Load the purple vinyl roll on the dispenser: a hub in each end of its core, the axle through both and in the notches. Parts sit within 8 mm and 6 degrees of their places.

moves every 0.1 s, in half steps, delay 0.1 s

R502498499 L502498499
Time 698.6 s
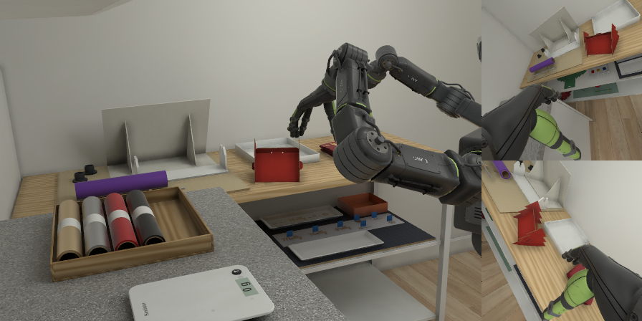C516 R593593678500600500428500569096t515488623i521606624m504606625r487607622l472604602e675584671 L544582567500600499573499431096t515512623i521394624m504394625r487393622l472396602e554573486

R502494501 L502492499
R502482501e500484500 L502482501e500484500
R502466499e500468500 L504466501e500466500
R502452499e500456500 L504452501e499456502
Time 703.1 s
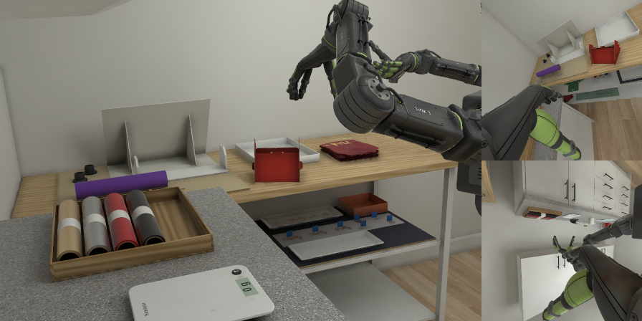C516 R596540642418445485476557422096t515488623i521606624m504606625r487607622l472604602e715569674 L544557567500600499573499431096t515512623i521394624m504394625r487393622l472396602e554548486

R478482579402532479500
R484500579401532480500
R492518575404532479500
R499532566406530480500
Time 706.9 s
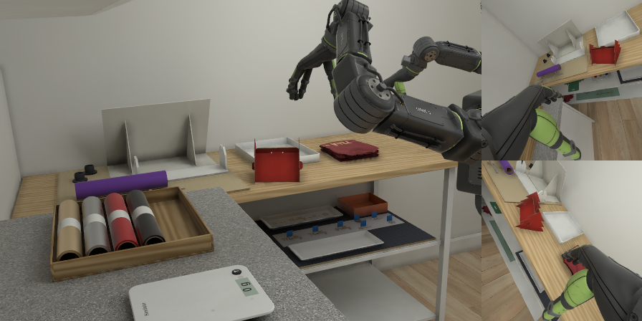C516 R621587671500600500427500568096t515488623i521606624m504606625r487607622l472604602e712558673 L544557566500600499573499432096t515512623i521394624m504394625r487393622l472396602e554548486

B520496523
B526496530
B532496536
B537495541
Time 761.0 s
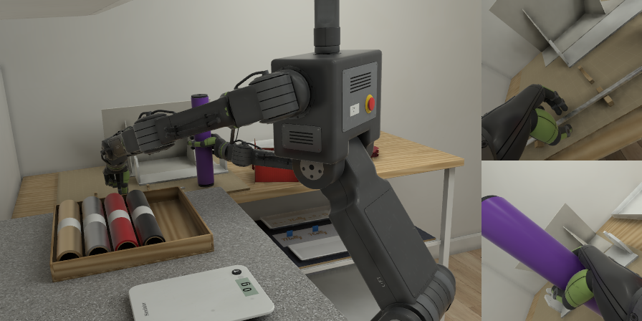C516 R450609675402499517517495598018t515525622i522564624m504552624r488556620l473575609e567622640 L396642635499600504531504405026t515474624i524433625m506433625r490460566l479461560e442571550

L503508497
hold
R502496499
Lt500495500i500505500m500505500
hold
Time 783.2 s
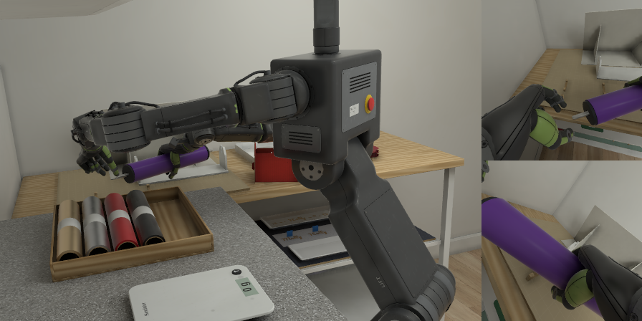C516 R430625646473595518428468561019t516525623i521565624m504552625r488556620l473573608e532596654 L396608601534588534575497433041t515481624i524425625m506426626r490459563l478460557e437558503

R506454575503518505500e499474523 L489452564486512519500r500500502l501500501
R504470583505520506500e503482518 L486468575482514524500l501500501
R503482587504520507500e504488514 L484486579480516525500r500501501
R505488585504520507500e503490511 L484494579482516526500
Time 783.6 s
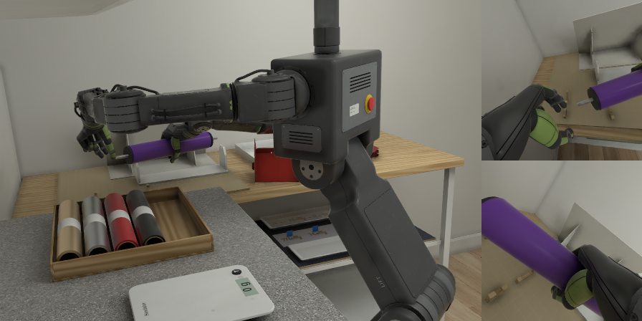C516 R431617663472593524438464569019t516525623i521565624m504552625r488556620l473573608e533591659 L392600615523595520568499427041t515481624i524426625m506426626r490459565l479461559e434551517

R505490587506522508500e499488510 L485498577482516526500
R505492585506522508500e496488507 L486504573482516526500
R506494583505520506500e494488505 L488510567485514523500
R506494583505520506500e491486501 L493516550488510517500
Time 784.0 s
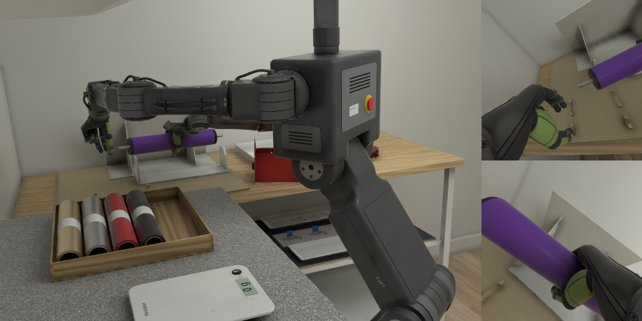C516 R431617681472591531450458576019t516525623i521565624m504552625r488556620l473573608e534589662 L387601629509599506559499419041t515481624i524426625m506426626r490460566l479461559e436549541

R505496581504520507500e486486498 L497522530492506512500
R504500575504520507500e483486493 L499512510
R505508566505518506500e478488489 L502502499
R503512551503514505500e479490487
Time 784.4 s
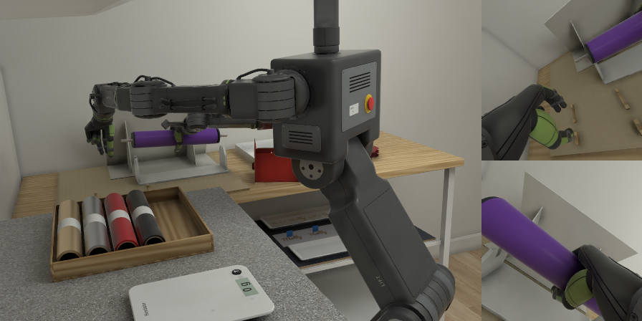C516 R432618702473588539466453582019t516525623i521565624m504552625r488556620l473573608e532586662 L385605637500600499555499416041t515481624i524426625m506426626r490460566l479461559e441551554

R503512537503510503500t499523494e479492485
R503506518e485494489
Re492496493
hold
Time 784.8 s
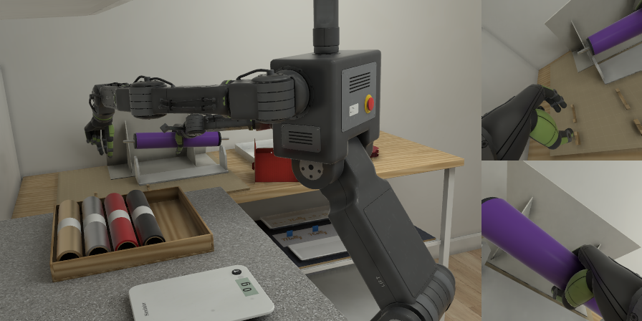C516 R432622709474587542472451583019t515525623i521565624m504552625r488556620l473573608e529585660 L385605637500600499555499416041t515481624i524426625m506426626r490460566l479461559e441551554

hold
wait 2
R503492497
R504490495 L506498495
hold
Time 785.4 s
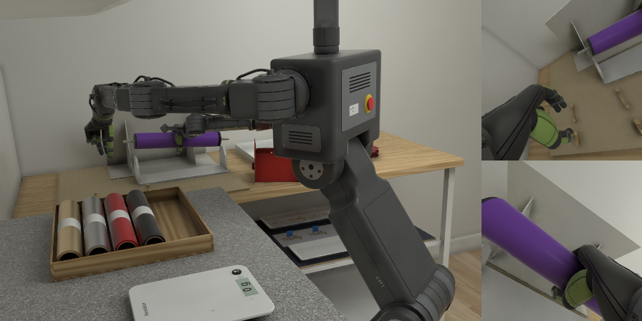C516 R432622709474587543472451582019t515525623i521565624m504552625r488556620l473573608e529586659 L385605637500600499555499416041t515481624i524426625m506426626r490460566l479461559e441551554

hold
hold
R502506499499500498500
R500520500
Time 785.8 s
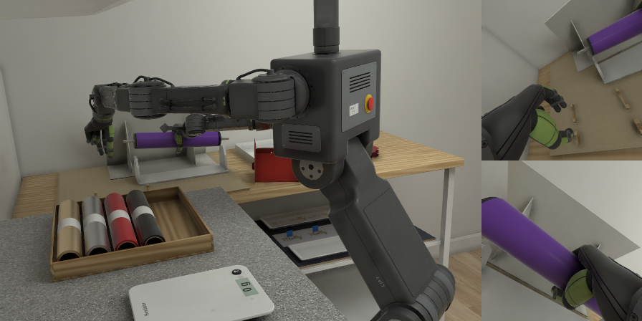C516 R432622709474587543472451582019t515525623i521565624m504552625r488556620l473573608e529586660 L385605637500600499555499416041t515481624i524426625m506426626r490460566l479461559e440551553

R501528498
R503526497
R509516499
R513502500
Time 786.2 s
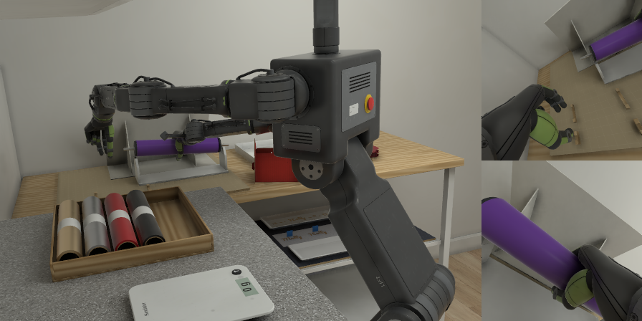C516 R431629709475587542471452583019t515525623i521565624m504552625r488556620l473573608e527587657 L385605637500600499555499416041t515481624i524426625m506426626r490460566l479461559e440551553

R514496502
R512498502499500498500
R509504499499500496500
R507510498502500494500
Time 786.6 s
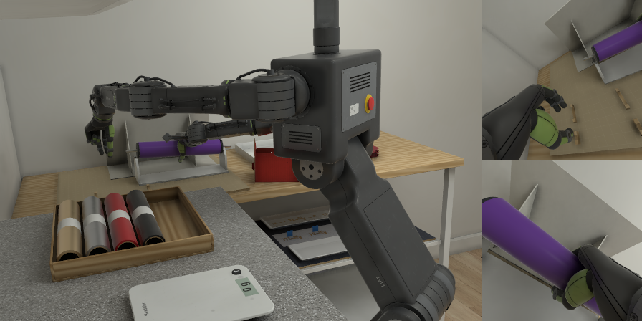C516 R433631709476587542471452583019t515525623i521565624m504552625r488556620l473573608e529588657 L385605637500600499555499416041t515481624i524426625m506426626r490460566l479461559e440551553

R503516497502500492500
R501518496502500492500
R501516496502500494500
R503514497501500496500
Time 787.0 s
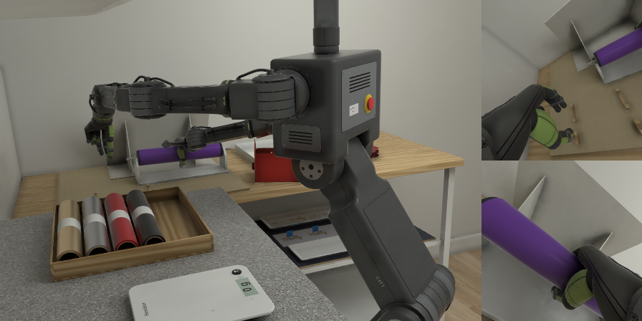C516 R434636709480588544468452582019t515525623i521565624m504552625r488556620l473573608e526588655 L385605637500600499555499416041t515481624i524426625m506426626r490460566l479461559e440551553

R503510497
R503504497
R503498497
hold
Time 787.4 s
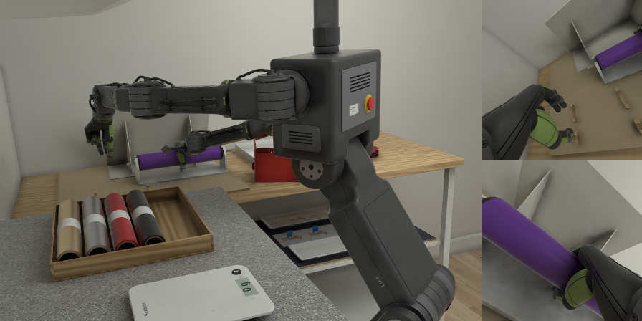C516 R433639709481588545467452581019t515525623i521565624m504552625r488556620l473573608e524588652 L385605637500600499555499416041t515481624i524426625m506426626r490460566l479461559e440551553

hold
L505496497
Rt501523494i501494499m500496498
R505498497t500512498i500497500m500498499r500499500l500499500
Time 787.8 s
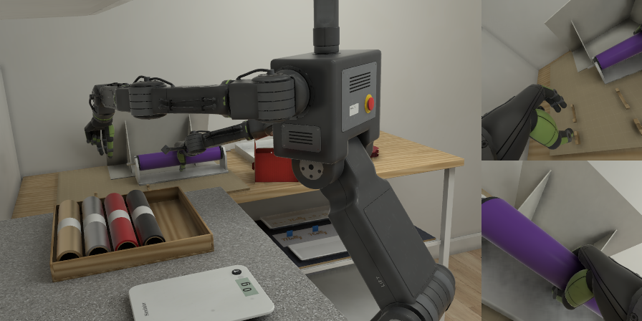C516 R433639709482588544467452581019t515525623i521565624m504552625r488556620l473573608e524588652 L385605637500600499555499416041t515481624i524426625m506426626r490460566l479461559e440551553

Rt499500500i499500500m500501500r500501500l499500500
R505496497t500498500i499502500m500503501r500502500l500502500
Rt500498500i500504500m500505501r500504500l500504500
Rt500492501i500511501m500519502r499518501l499511500
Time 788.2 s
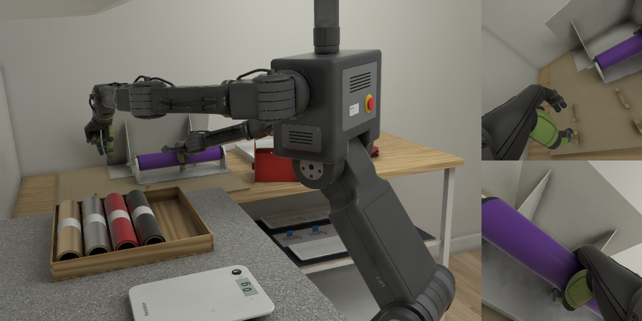C516 R433639709481588544467452581025t515521623i520567624m504554625r488558620l472574608e524588651 L385605636500600499555499416041t515481624i524426625m506426626r490460566l479461559e440551553

Rt500477501i501527501m500532500r500531501l500521498
Rt500475500i501528500m500526500r500526501l501518498
Rt500484499i500512499m500515499r500515500l501506499
Rt500486499i500498500m500508500
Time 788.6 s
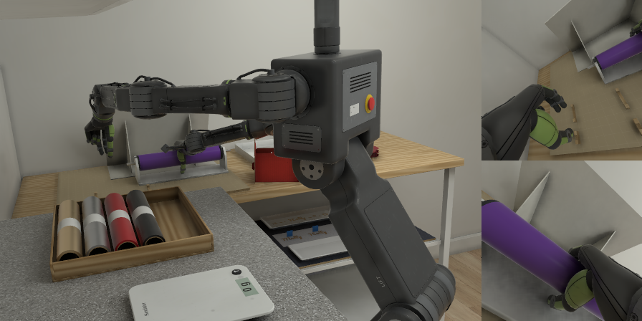C516 R433638710481588545467452581068t515507625i521596625m504585626r487588622l472596607e524588652 L385605636500600499555499416041t515481624i524426625m506426626r490460566l479461559e440551553

Rt500487499
Rt499486499
Rt499485498i500499500l499503499
R508506494t499484498
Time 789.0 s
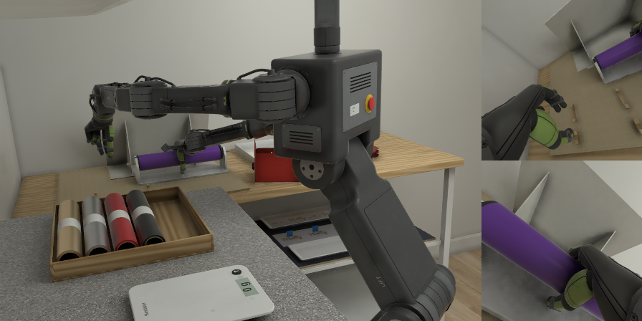C516 R433638710481588544468452581070t515506625i521591625m504590626r487590622l473589609e524587652 L385605637500600499555499416041t515481624i524426625m506426626r490460566l479461559e440551553

R508504494t499483497
R508504494
R507504492t499486497
R507502492
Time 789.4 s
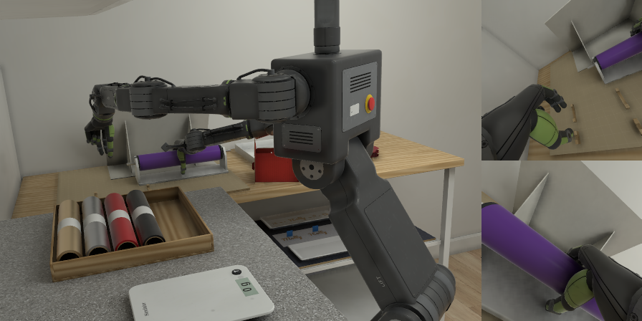C516 R433637709481588544468452581076t515499625i521590625m504591626r487590622l473591609e524588652 L385605637500600499555499416041t515481624i524426625m506426626r490460566l479461559e440551553

R509498492
R509496492
R507492492t500495498
R507488492t500498499
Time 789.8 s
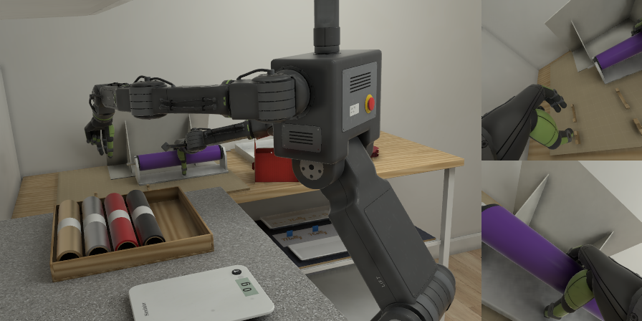C516 R434637708481588544467452582085t514490623i521590625m504591626r487590622l473591609e526589653 L385605637500600499555499416041t515481624i524426625m506426626r490460566l479461559e440551553

R507482492t501508501
R507478490t500513502
R508474488t500511502e507494512
R510468486
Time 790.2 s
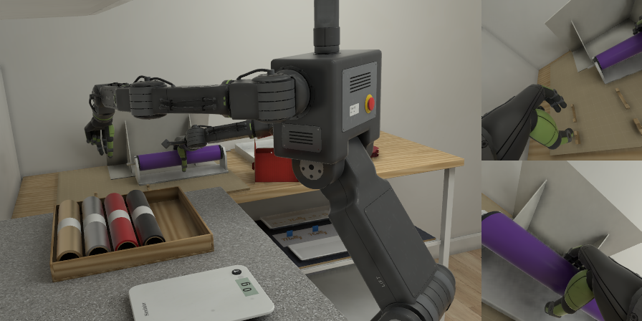C516 R434634706481588544467452581079t515497624i521590625m504591626r487590622l473591609e528589655 L385605637500600499555499416041t515481624i524426625m506426626r490460566l479461559e440551553

R510462482t500503500
R512454474
R514442467
R517434463
